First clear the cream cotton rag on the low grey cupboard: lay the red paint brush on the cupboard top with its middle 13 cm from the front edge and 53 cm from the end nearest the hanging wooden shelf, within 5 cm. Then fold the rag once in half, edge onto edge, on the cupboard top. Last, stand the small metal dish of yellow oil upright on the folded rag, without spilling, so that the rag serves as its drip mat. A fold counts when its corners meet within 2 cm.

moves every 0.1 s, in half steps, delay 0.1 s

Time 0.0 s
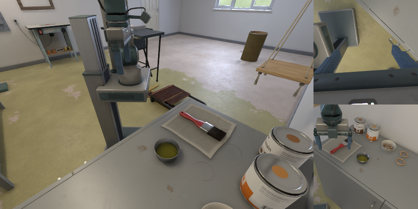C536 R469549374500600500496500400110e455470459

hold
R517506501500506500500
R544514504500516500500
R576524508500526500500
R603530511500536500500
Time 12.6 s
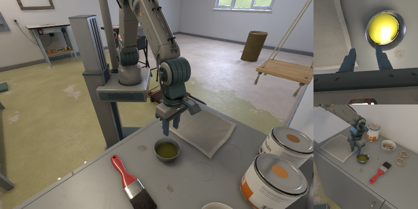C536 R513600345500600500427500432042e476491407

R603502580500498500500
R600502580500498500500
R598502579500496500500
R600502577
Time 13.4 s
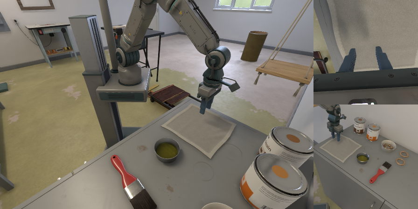C536 R554602377500600500429499429042e496491420

R546572537
R523568517
R508546506
R501520502
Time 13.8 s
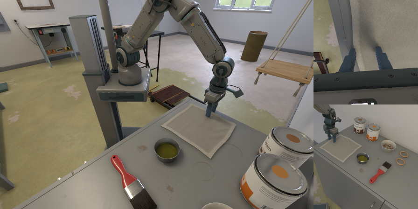C536 R563614384499600500430499429042e506497420

hold
R500508500
hold
R500508500502500499490
R500508500502500499490
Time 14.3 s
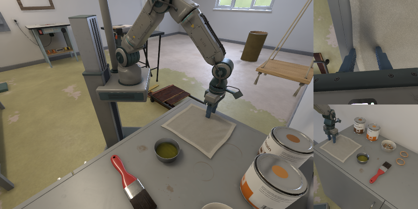C536 R563615384500600499430500429042e507498419

R500508500500500500490
R500508500501500502490
R498508501501500502490
R498508501502500499490
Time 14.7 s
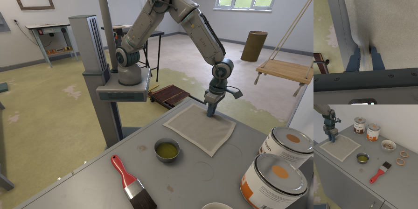C536 R563615384500600499430500429022e507498419

R498508501500500500492
R498508501500500500493
R498508501501500502495
hold
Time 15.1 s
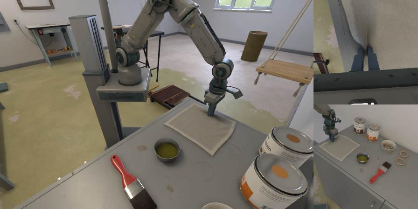C536 R563615384500600499430500429008e507498419

hold
hold
R493482495
R487456488
